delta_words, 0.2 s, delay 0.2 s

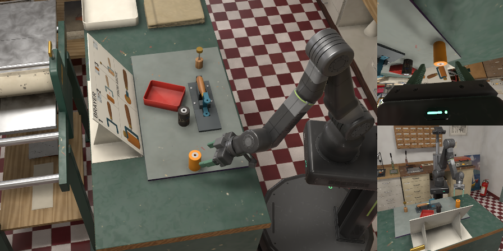R 80 1377 919, -64 73 25, -35 0 -94, 76. Base. Camera 1492, 1 80 60, 100 -1 0

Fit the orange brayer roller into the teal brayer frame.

R left 29 down 32 away 11 tipaway 0 close 8 B500500500
